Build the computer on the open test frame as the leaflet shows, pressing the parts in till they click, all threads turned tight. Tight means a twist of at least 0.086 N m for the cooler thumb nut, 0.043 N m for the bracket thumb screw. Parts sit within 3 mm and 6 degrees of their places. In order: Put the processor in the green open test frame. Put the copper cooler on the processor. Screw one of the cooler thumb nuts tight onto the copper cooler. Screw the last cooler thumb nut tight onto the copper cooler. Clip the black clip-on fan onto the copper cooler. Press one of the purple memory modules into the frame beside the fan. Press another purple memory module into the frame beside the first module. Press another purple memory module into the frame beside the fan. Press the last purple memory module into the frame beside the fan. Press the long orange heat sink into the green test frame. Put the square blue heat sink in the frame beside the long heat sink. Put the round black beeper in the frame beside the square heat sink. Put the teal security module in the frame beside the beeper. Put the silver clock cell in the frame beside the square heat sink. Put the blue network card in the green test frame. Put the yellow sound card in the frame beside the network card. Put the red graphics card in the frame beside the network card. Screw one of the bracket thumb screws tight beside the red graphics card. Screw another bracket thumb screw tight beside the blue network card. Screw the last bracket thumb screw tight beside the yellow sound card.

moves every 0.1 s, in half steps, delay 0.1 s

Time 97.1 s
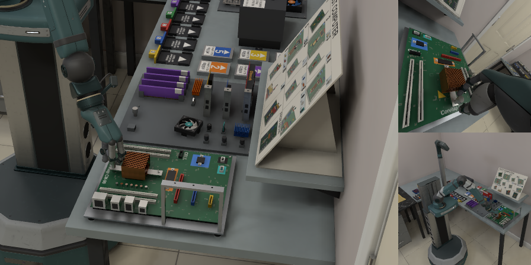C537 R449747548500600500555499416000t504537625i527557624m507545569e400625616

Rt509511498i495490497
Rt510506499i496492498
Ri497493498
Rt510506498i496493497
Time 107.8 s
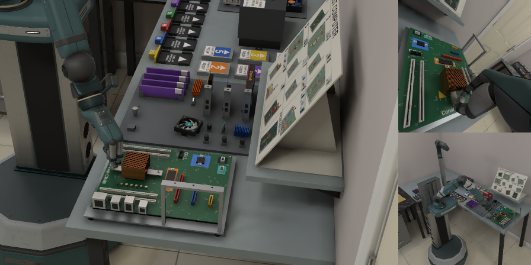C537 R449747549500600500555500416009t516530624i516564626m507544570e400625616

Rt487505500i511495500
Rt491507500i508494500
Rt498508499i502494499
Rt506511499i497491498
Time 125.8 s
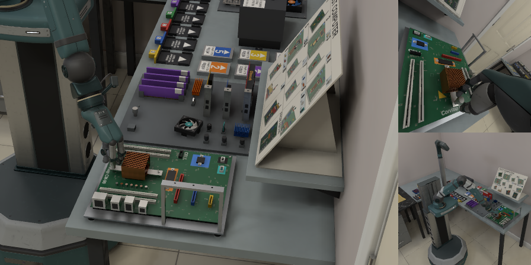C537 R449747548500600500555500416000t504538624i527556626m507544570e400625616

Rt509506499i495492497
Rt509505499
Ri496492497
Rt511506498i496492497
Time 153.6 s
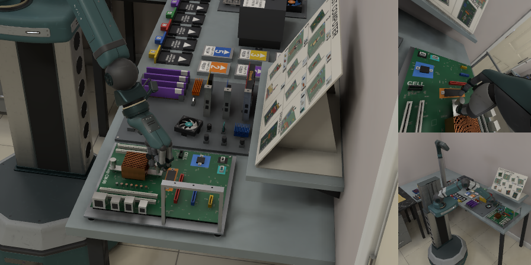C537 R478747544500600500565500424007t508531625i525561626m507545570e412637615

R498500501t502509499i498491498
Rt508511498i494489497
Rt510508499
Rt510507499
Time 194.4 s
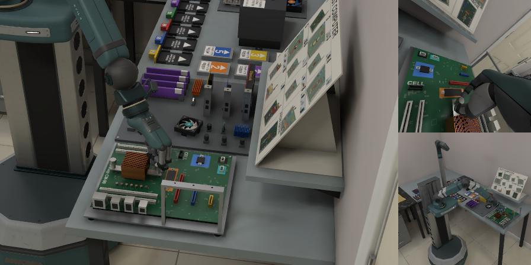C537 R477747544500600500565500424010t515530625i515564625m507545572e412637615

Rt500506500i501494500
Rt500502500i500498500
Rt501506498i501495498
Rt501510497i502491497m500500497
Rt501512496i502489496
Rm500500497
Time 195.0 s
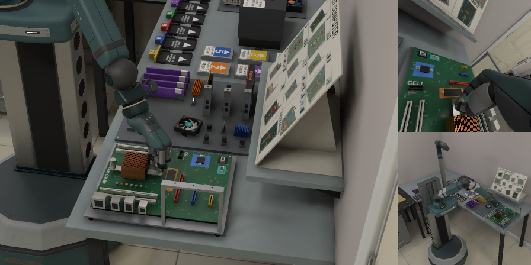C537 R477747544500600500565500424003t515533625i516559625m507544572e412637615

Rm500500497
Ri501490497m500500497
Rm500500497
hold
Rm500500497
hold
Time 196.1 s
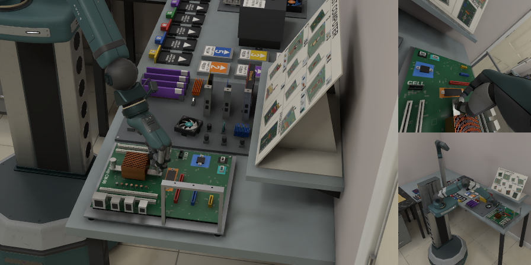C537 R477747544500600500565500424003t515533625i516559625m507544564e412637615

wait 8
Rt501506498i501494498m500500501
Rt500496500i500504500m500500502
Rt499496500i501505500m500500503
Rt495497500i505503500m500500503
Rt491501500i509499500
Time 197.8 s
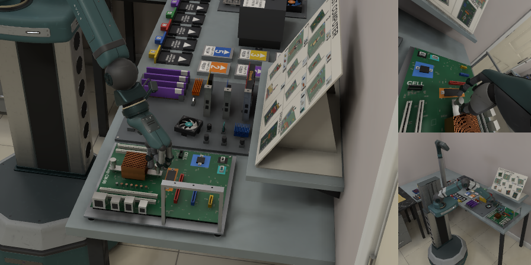C537 R477747544500600500565500424001t503535625i528558626m507544568e412637615

Rt509511499i494489497
Rt509506499i495491497
Rt509506499i496492497
Rt510506498
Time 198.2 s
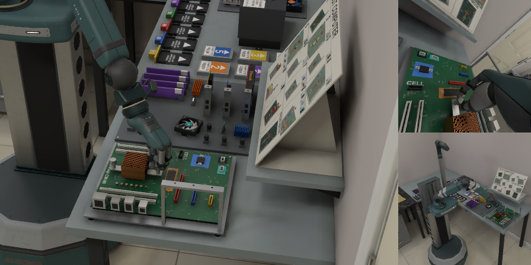C537 R477747544500600500565500424000t506538625i524555626m507544569e412637615

Ri496492496m500500501
Rt511507498i496491496
Rt511508497i496491496
R501498502t512508497i497490496
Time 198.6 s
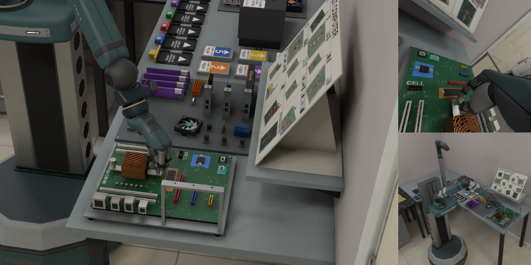C537 R477747544500600500565500424000t507537624i520557626m507544570e412637615

Rt512509497i498490496
hold
R498498501t509497501i498502500
Rt509494501i498505500
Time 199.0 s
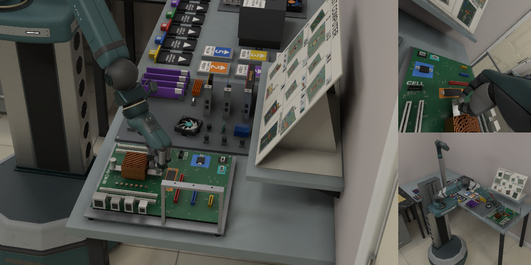C537 R477747544500600500565500424000t508536624i517557625m507544570e412637615

Rt508494501i499505500
Rt500497500i502503500
Rt492500500i507501500
Rt488504500i511497500
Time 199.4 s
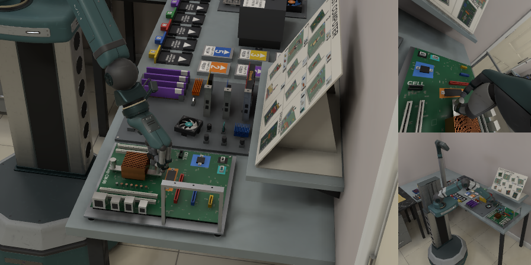C537 R477747544500600500565500424009t515529625i517563626m507544570e412637615

Rt489506500i510495500
Rt495507500i505493500
R497500499t502509499i498491498
Rt508511498i494488496
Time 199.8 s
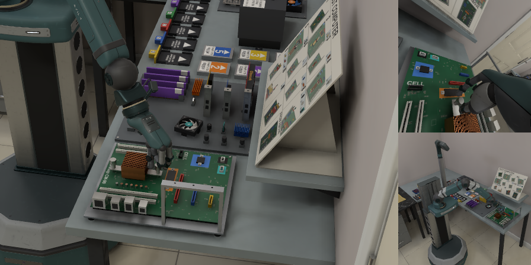C537 R477747544500600500565500424000t504537625i527555625m507544570e412637615

Rt511507499i495491497
hold
Ri496492497
Rt510507498
Ri495492496
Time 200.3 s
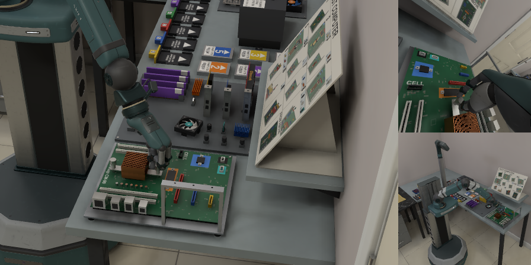C537 R477747544500600500565500424000t506538625i524555626m507544570e412637615

Rt511508497
Rt512509497i496491496
Ri497490496
Rt511510497
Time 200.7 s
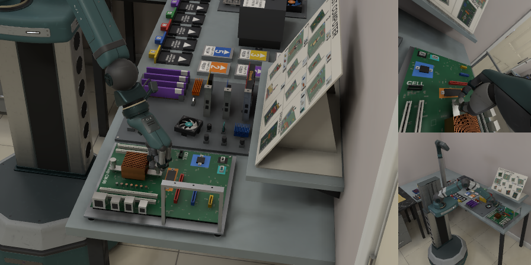C537 R477747544500600500565500424000t508536624i520557625m507544570e412637615

R501498504t508509497i500490497
Rt507504498i500495498
Rt507496500i499503500
Rt507493501i499506500
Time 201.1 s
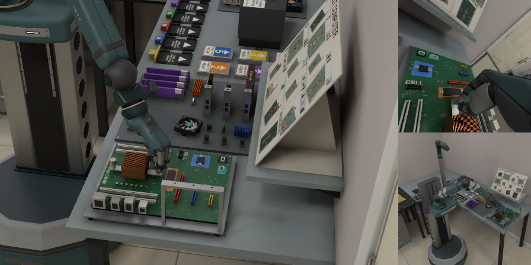C537 R477747543500600500564500424000t510536624i516557625m507544570e412637615

hold
hold
Rt500499500
R497498499t499499500
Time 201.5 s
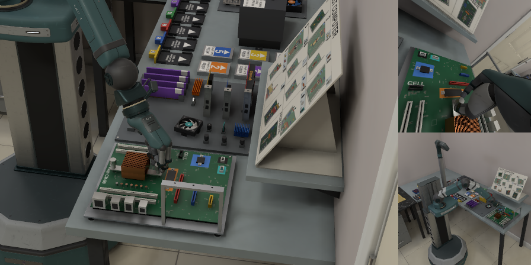C537 R477747544500600500565500424009t516529625i516563625m507544570e412637615

Rt499500500
Ri500501500m500500502
Rm499500502
Rt500502500i500499500m499499504
Rt500506500i500495500
hold
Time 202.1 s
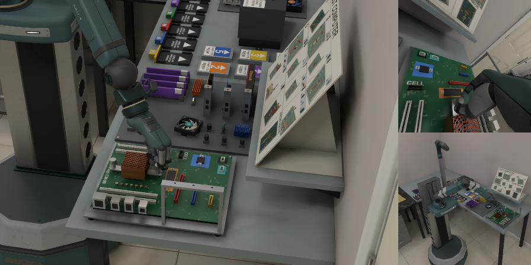C537 R477747544500600500565500424009t516529625i516564625m506544572e412637615

R500500500t499503500i500495500
Ri500499500
Rt500506498i501495498m500500499
Rt501510497i501492497m500500497
Rt501512496i501490496
R501500502m500500497
Rm500500497
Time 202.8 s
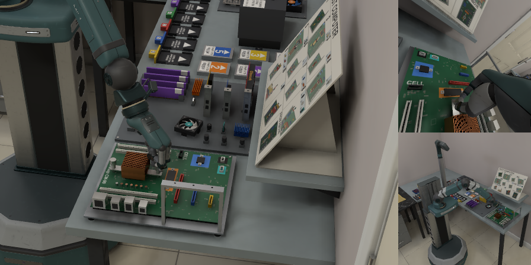C537 R477747544500600500565500424003t515533624i516559625m506544571e412637615

Rm500500497
Rm500500497
hold
Rm500500497
hold
Rm500500497
hold
Rm500501497
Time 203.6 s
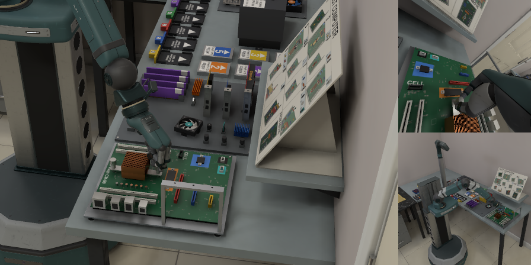C537 R477747544500600500565500424003t515534624i516559625m506544565e412637615

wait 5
Rt501509497i501491497m500500501
Rt500499500i500501500m500500502
Rt499495500i500505500m500500503
Rt496496500i503504500
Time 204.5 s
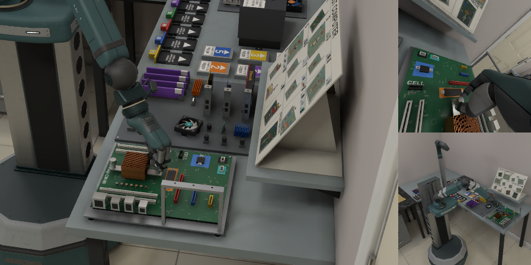C537 R477747544500600500565500424005t515532624i516560625m506545564e412637615

R499500498t492500500i508501500m500500502
Rt489504500i511496500m500500502
Rt490506500i509494500
Rt496507500i504493500m500500502
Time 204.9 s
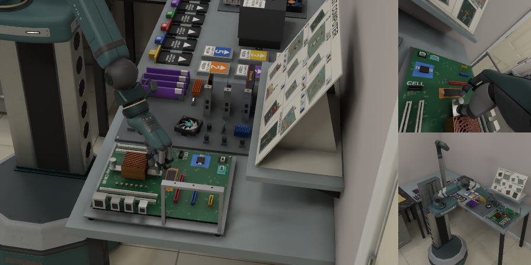C537 R477747544500600500565500424007t508532624i524562625m506545567e412637615

Rt503509499i497491498
Rt509511498i494489496
Rt510506499i495492497
hold
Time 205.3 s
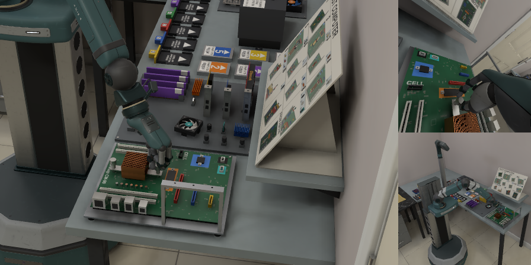C537 R477747544500600500565500424000t505540624i525555625m506545568e412637615

Ri497493497m500500501
Rt510506499i496493497
Rt511506498
Rt512506497i496492496
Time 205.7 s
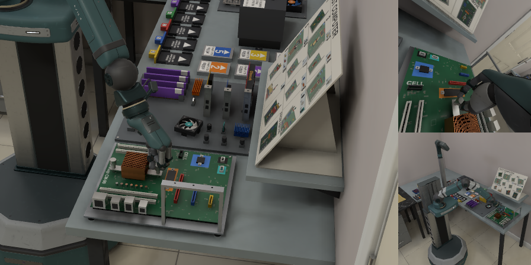C537 R477747544500600500565500424000t505539624i522556625m506545569e412637615

R498498501t513507497i496491496
hold
Rt512508498
Rt509495502i499502501
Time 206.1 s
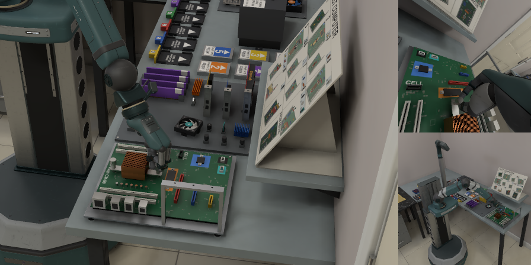C537 R477747543500600500565500424000t507538623i517557625m506545569e412638615

Rt509493502i499505501
Rt508491501i498507500
Rt502496500i500504500
Rt494499500i505501500
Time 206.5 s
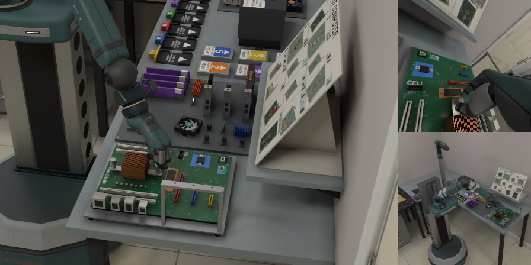C537 R477747544500600500565500424007t515531624i516561625m506545569e412637615

Rt489503500i510497500
Rt488506500i511495500
R497500499t493507499i507494499
Rt500508499i500492498
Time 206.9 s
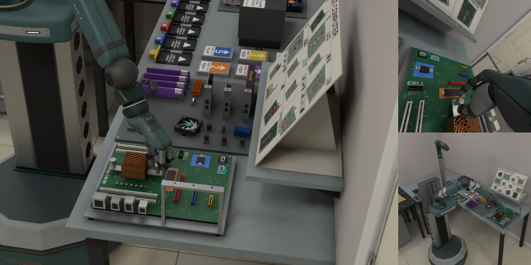C537 R477747544500600500565500424005t505533624i525561625m506545569e412637615

Rt507510499i495489497
Rt509510499i494489497
Rt509505500i496492498
Rt509505499
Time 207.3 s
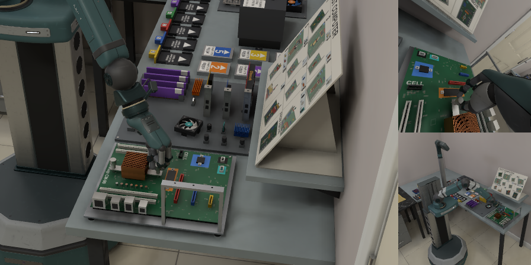C537 R477747544500600500565500424000t505540624i525555625m506545569e412637615

Rt510505499i497492497
Rt509505498i496492496
Rt510506498i495492496
R498500501t511506497
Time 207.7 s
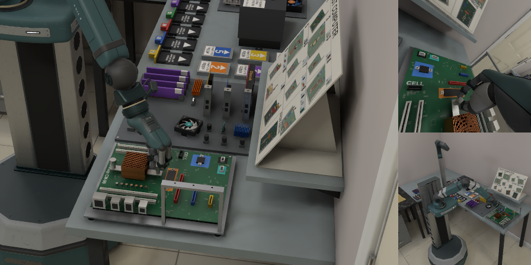C537 R477747544500600500565500424000t506539623i521557625m506545569e412637615

R501500502t512507497i496491496
hold
Rt511508498
R499498504t509505499i501493498
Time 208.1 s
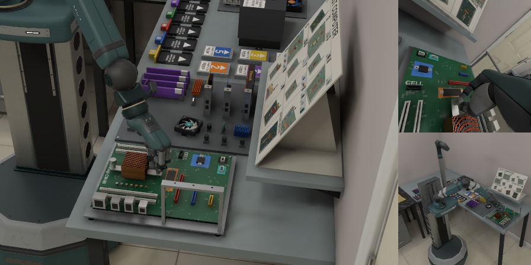C537 R477747543500600500564500424000t508538623i516557625m506545569e412638615

Rt508497501i500501500
Rt508491501i499507500
hold
hold
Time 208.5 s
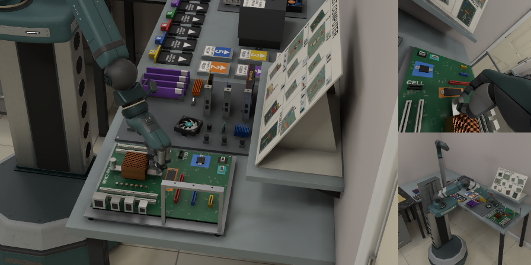C537 R477747544500600500565500424006t513532624i516561625m506545569e412637615

Rt501498500
R497500497t499499500i500501500
Rt500501500
Rt500500501m500500502
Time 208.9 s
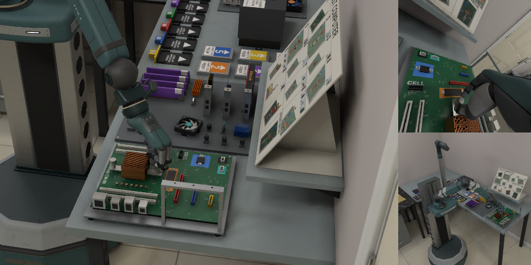C537 R477747544500600500565500424010t515529624i516564625m506545569e412637615

R500498500t500500501i500501501m500499504
Rm500499504
Rt500505500i500497500m500499503
R500500500t500506500i500495500
Ri500495500
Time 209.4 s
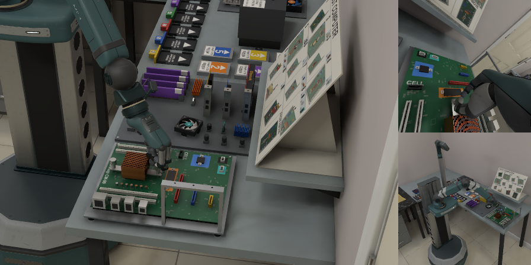C537 R477747544500600500565500424009t515530625i516564625m506544574e412637615

Rt500500499i500495500
Ri501495500
R503500501t500505499i500497499
Rt501510498i501495498m500500498
